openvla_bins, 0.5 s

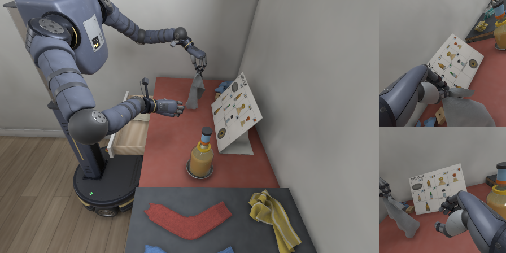R -68 -111 969, 27 -11 96, 96 14 -25, 26, tips 15 26 124, 21 67 126, 4 67 125, -13 68 121, -28 70 110. L 55 -319 1124, 15 82 56, -82 -22 53, 0, tips 15 -40 125, 22 -50 126, 4 -50 126, -13 -47 122, -28 -49 110. Base. Camera 1572, 8 -72 -69

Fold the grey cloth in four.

123 128 136 146 134 161 69 128 128 128 128 128 128 128 128 128 128 128 128 128 128 128 125 125 99 127 129 124 0 128 128 128 128 128 128 128 128 128 128 128 128 128 128 128 128 128 128
